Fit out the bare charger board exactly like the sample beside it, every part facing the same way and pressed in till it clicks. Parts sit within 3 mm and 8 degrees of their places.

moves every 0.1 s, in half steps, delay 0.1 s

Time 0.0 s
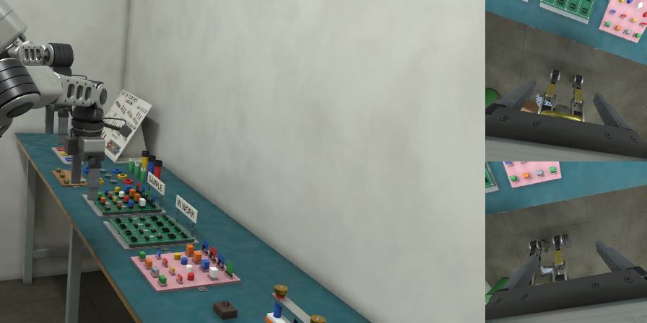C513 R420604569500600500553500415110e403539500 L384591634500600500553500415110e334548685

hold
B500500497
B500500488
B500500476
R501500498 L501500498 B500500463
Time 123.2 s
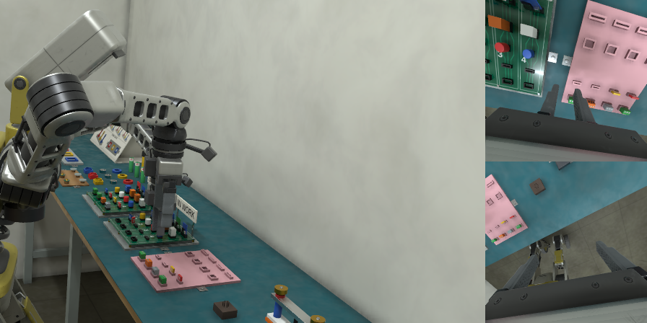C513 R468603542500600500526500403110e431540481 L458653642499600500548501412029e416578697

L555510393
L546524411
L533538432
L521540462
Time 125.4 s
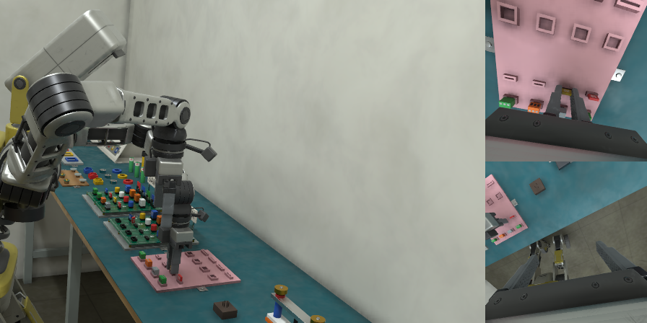C513 R468603542500600500526500403110e431540481 L471667615500600500548500412018e437587674

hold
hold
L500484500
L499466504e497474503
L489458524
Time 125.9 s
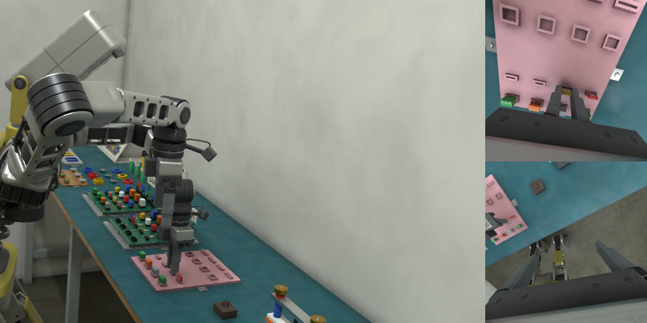C513 R468603542500600500526500403110e431540481 L471665615500600500548500412018e437587674

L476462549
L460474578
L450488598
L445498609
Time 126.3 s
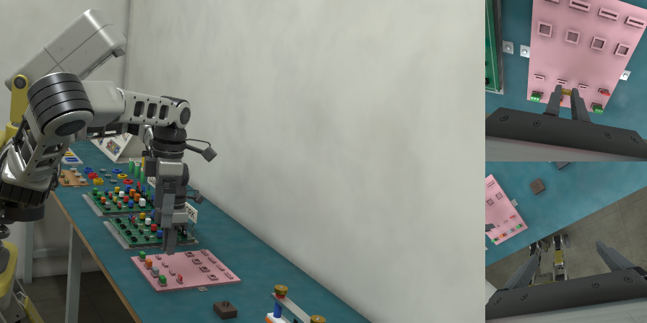C513 R468604542500600500526500403110e431540481 L465658628500600500548500412019e430581683

L444500611
L444500611e397496573
L442500611e394498560
L445500609
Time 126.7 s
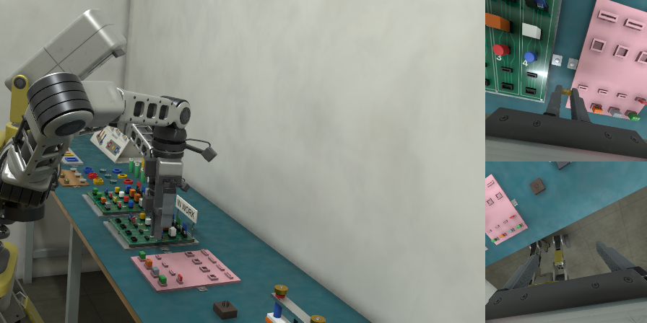C513 R468604542500600500526500403110e431540481 L453658651500600499548499412018e410580701

L445500607
L451504594
L463508575
L476516547
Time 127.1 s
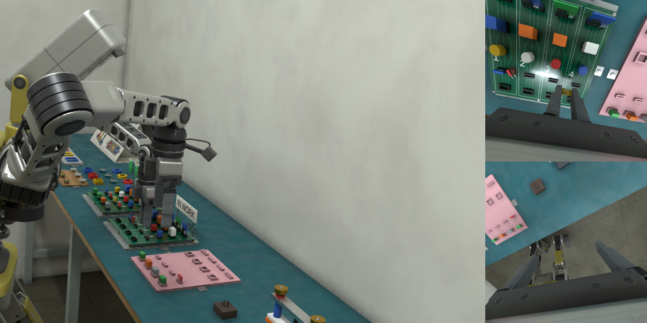C513 R468603542500600500526500403110e431540481 L442658672500600499548499412018e386583710

L489520524
L498514508
hold
hold
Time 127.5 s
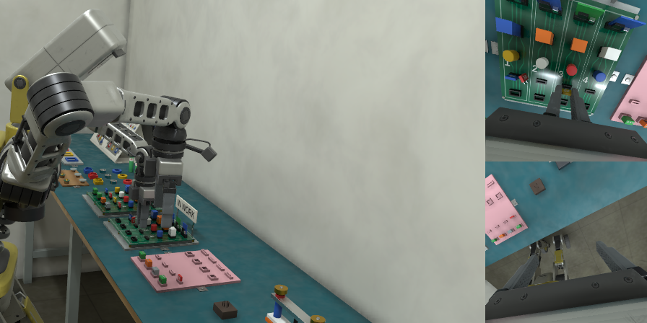C513 R468603542500600500526500403110e431540481 L440661677500600500548500412018e380585711

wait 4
L500504500
L500508500
L500512500
L500512500
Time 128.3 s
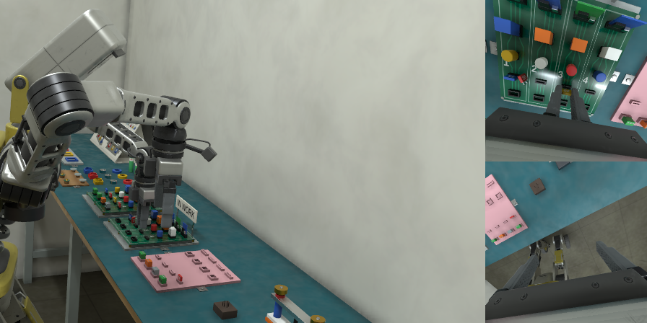C513 R468603542500600500526500403110e431540481 L440662677500600500548500412018e381585711

L500516500
L498524501
L498528501
L496532501499500502500
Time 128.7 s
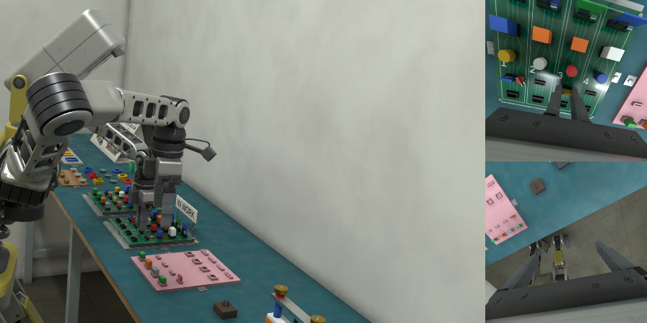C513 R468603542500600500526500403110e431540481 L440664677500600500548500412018e381585711

L496532501
L496530501
L496530501
L496532501
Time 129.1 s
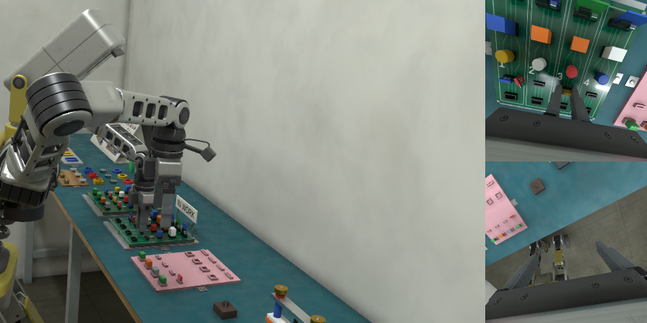C513 R468603542500600500526500403110e431540481 L440665677500600501548500412018e382586711

L496534501
hold
L494534500
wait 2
L494530500
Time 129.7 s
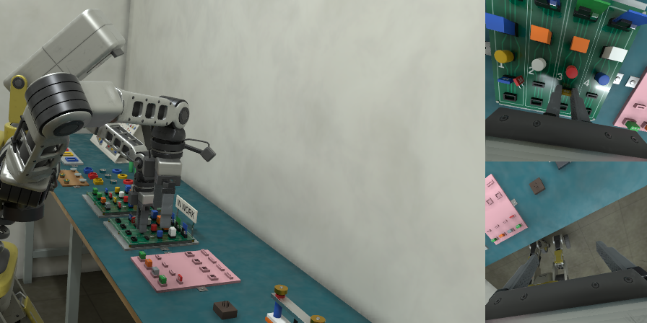C513 R468603542500600500526500403110e431540481 L440665677501600501548500412018e381586711

L496520501
L498506499
L500500500e504492499
L500494500500500500500
hold
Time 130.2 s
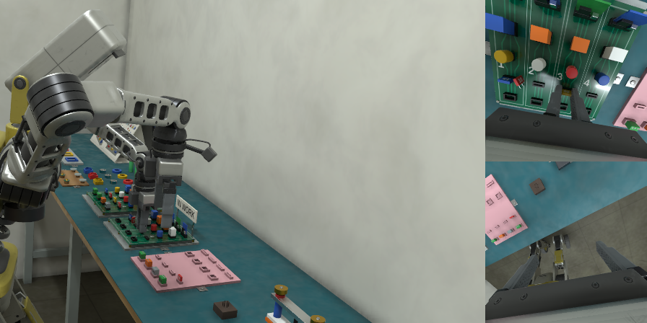C513 R468604542500600500526500403110e431540481 L440665677500600500548500412018e382586711

hold
hold
L500496500500500500511
hold
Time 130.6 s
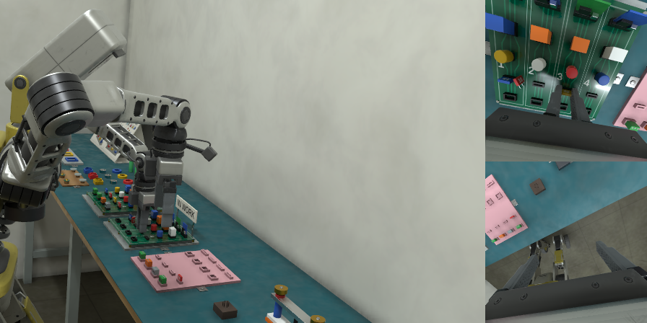C513 R468603543500600500526500403110e431540481 L440665677500600500548500412018e382585711

L501480498
L504464493
L515450469
L529450442
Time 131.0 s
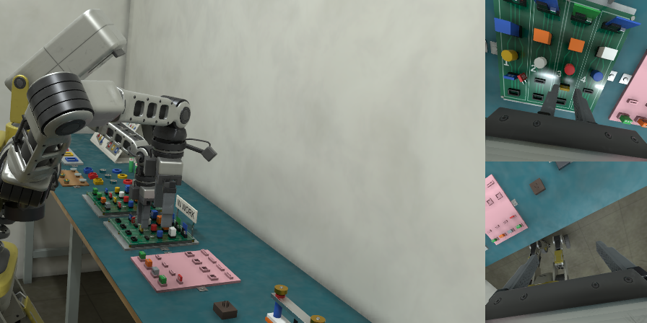C513 R468603542500600500526500403110e431540481 L441660676500600500548500412029e381584711

L544466417
L553484400e609472466
L555496391e619478452
L556500389e616484441
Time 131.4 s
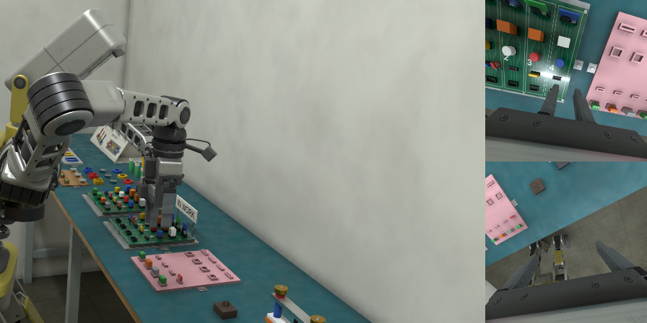C513 R468603542500600500526500403110e431540481 L450653657500600501548501412029e397579707

L556502389e608492432
L557500391e600496424
L555500391e591502417
L556500389e582504413
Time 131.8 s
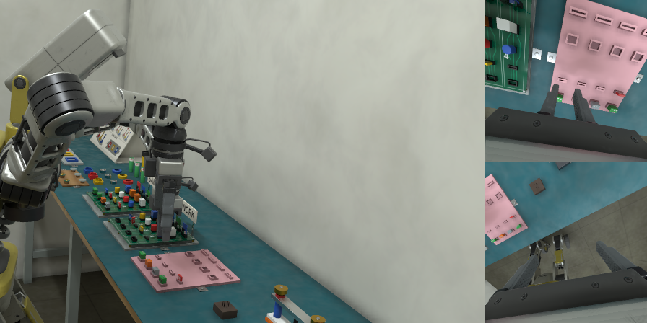C513 R468603542500600500526500403110e431540481 L462653634499600501548501412029e421577693

L555504391e573510408
L554510395e564514406
L546526411
L535538433
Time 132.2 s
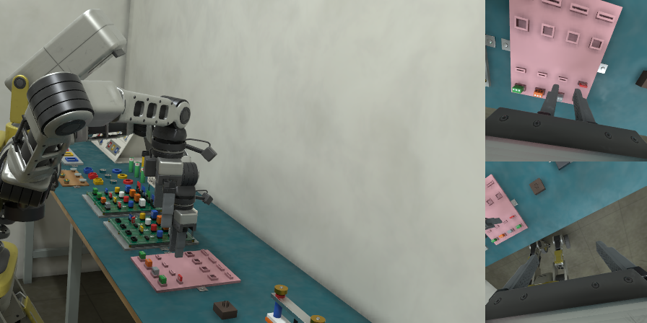C513 R468603542500600500526500403110e431540481 L474655611499600500548501412029e437579673

L520540464
L510532486
L502518499
L500506500
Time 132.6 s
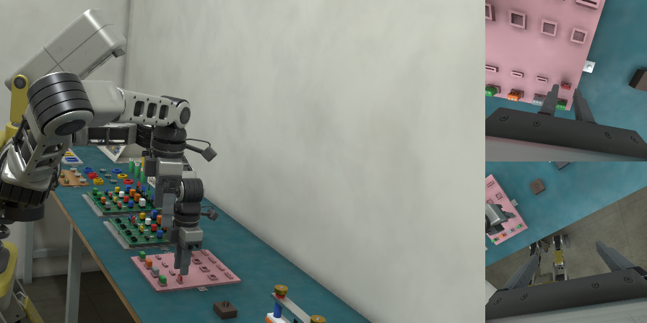C513 R468603542500600500526500403110e431540481 L478662604500600500548500412029e442584663

hold
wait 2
L499508502
L499516502
L500520500
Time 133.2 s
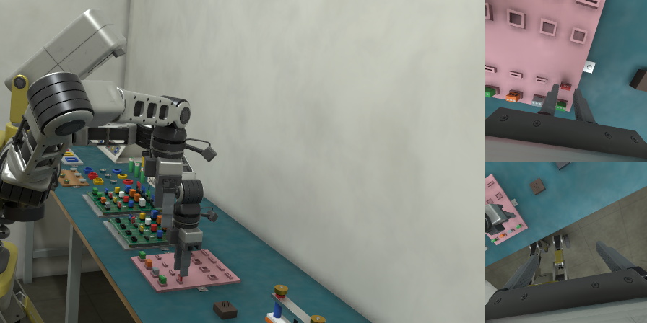C513 R468603542500600500526500403110e431540481 L478663604500600500548500412029e443585663

L500518500
L500514500
L500510500
hold
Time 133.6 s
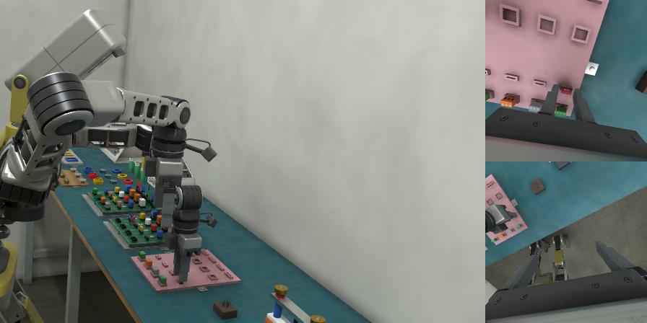C513 R468603542500600500526500403110e431540481 L477667604500600500548500412029e443587662

hold
L500500500500500500471
hold
hold
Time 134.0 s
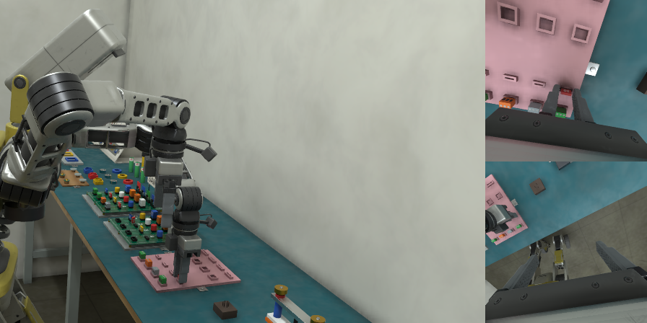C513 R468603542500600500526500403110e431540481 L477667604500600500548500412018e443587662

hold
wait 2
L500484500
L499466504
L489458524
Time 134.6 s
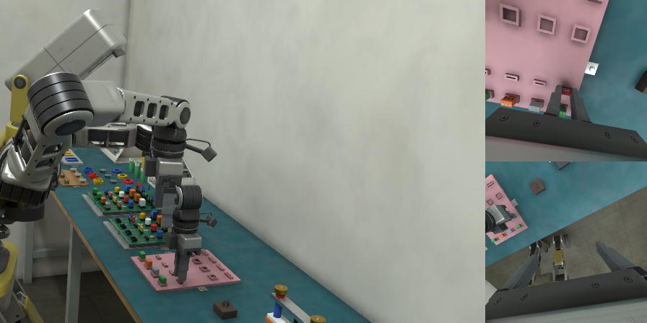C513 R468603542500600500526500403110e431540481 L477665604500600500548500412018e443587662

L476460547
L462474579
L449488600
L442498611e431484597
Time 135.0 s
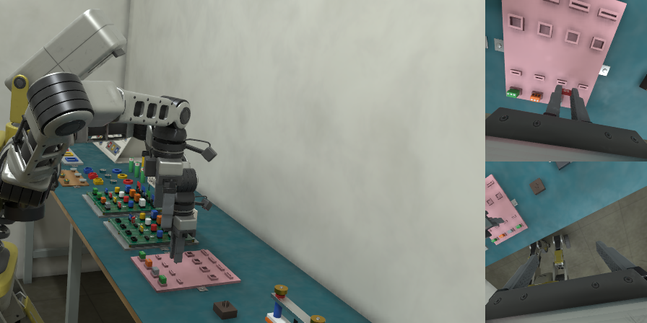C513 R468603542500600500526500403110e431540481 L471658616500600500548500412018e438581673

L442500611e422486593
L445500609e416492585
L444500611e408496578
L444500611
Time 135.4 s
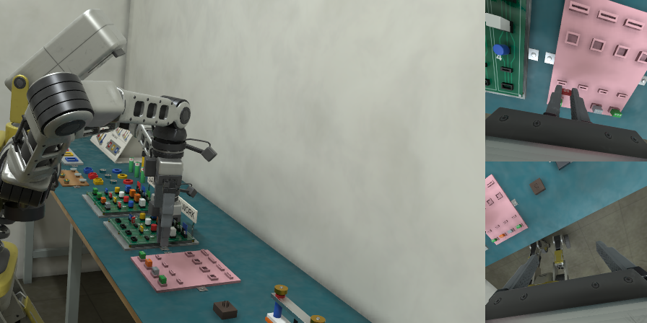C513 R468603542500600500526500403110e431540481 L459658640500600500548500412018e421579693

L445502607
L452504592
L461510574
L477516545
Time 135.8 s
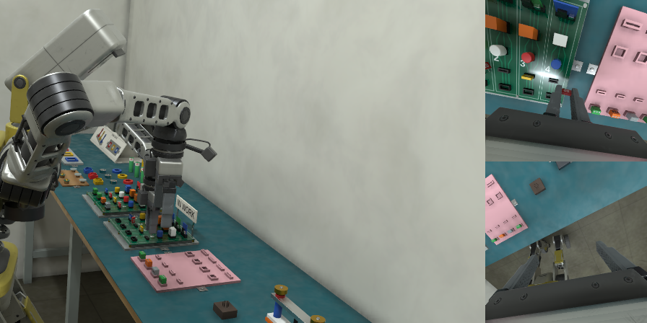C513 R468603542500600500526500403110e431540481 L448658661500600500548500412018e400580706

L490520522
L498514508
L499504502
hold
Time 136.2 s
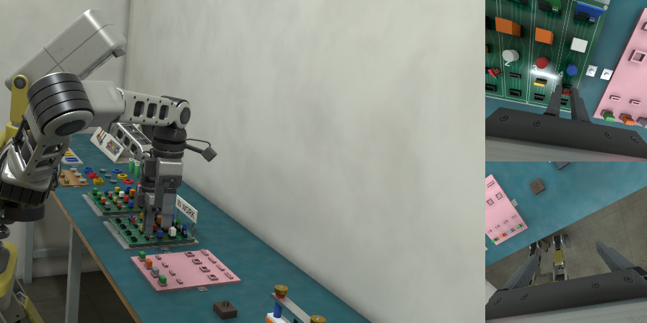C513 R468603542500600500526500403110e431540481 L446662665500600500548500412018e394582708

hold
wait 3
L502504501
L502510501
L500512500
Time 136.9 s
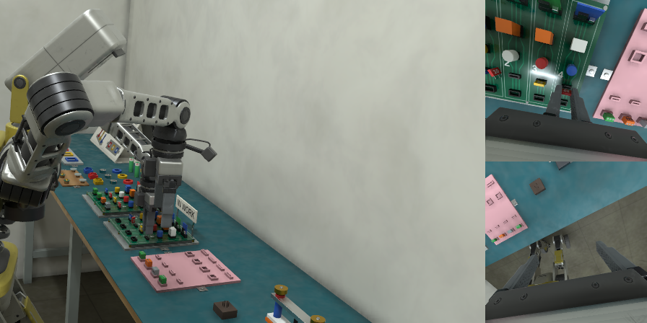C513 R468603542500600500526500403110e431540481 L446662665500600500548500412018e394582708

L498512499
L498516499
L498524501
L496528501499500502500
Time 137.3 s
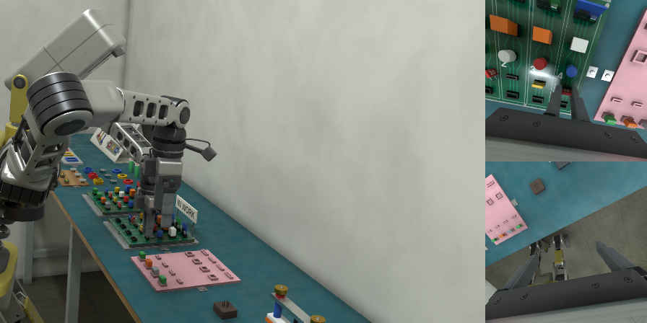C513 R468603542500600500526500403110e431540481 L446664665500600500548500412018e394583708

L496532501
L496534501
L496536501
L495536503e512506495
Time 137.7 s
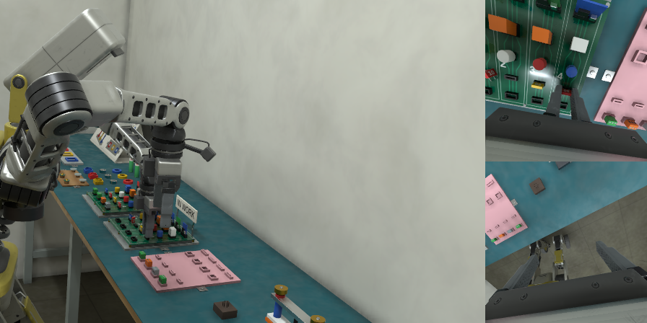C513 R468603542500600500526500403110e431540481 L446664665501600501548500412018e394584708

L493536502
L493534502499500504500
L493534502
hold
hold
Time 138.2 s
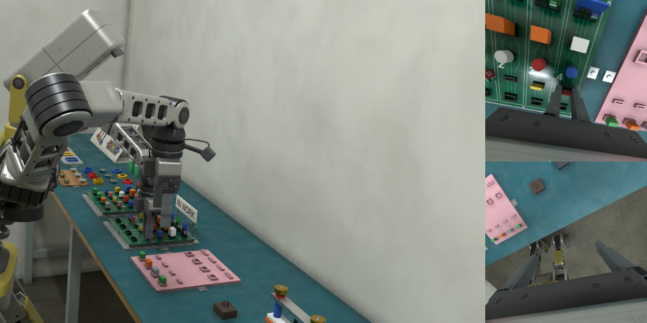C513 R468603542500600500526500403110e431540481 L446665665501600501548500412018e395583708

hold
L494532500
L496520501
L498508501
L498500499499500502500
L500496500500500500500
L500494500
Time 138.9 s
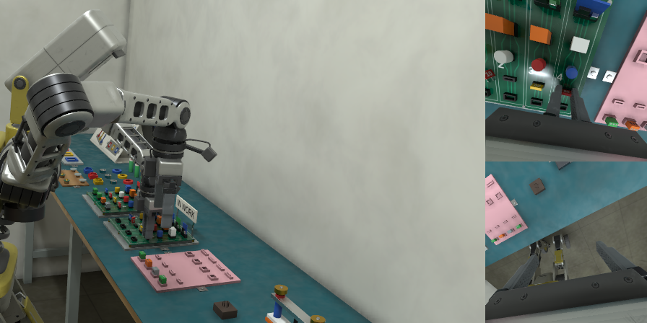C513 R468604542500600500526500403110e431540481 L446665665500600500548500412018e395583708

hold
hold
L500496500500500500511
hold
L498486499
